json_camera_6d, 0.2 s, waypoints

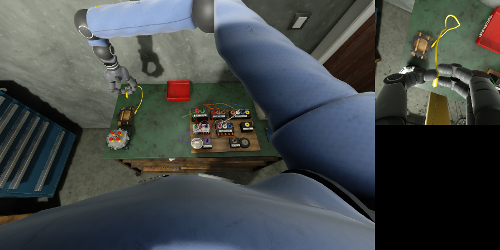R -346 -189 824, -1 46 89, 94 -29 16, 0, tips 0 -11 158, 15 9 159, -15 12 160. Base. Head 0 62. Camera 1739, 0 -47 -89
{"arm": {"position": [-0.346, -0.189, 0.824], "rotation": [-0.327, -0.840, 0.432, 0.945, -0.287, 0.157], "gripper": 0.000, "thumb": [0.000, -0.011, 0.158], "index": [0.015, 0.009, 0.159], "middle": [-0.015, 0.012, 0.160]}, "base": [0.000, 0.000, 0.000], "head": [0.000, 1.082]}

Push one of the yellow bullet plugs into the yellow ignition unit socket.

{"arm": {"position": [-0.352, -0.222, 0.769], "rotation": [-0.253, -0.858, 0.448, 0.968, -0.224, 0.118], "gripper": 0.000, "thumb": [0.000, -0.004, 0.154], "index": [0.015, 0.005, 0.157], "middle": [-0.015, 0.005, 0.157]}, "base": [0.000, 0.000, 0.000], "head": [0.000, 1.082]}
